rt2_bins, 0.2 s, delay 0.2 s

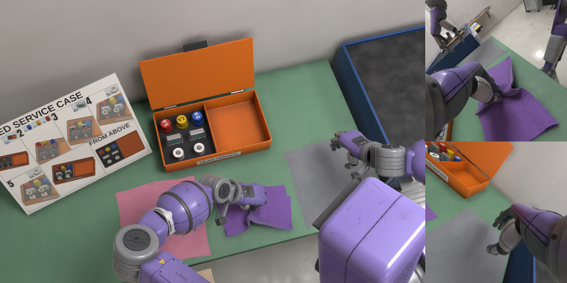R 393 -250 108, 2 0 -100, 100 2 2, 48, tips 15 15 125, 24 78 125, 6 79 125, -10 40 66. L 376 39 16, 0 -2 -100, 22 98 -2, 0, tips 15 -36 126, 21 -49 125, 4 -51 126, -13 -47 122. Base. Camera 69 255 1300, 39 -13 -91, -38 -93 -3

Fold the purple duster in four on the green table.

0 128 128 128 128 128 128 127 128 128 128 128 128 128 128 128 128 128 128 128 128 129 133 128 128 128 255 128 124 126 127 129 127 128 129 128 128 128 128 128 128 128
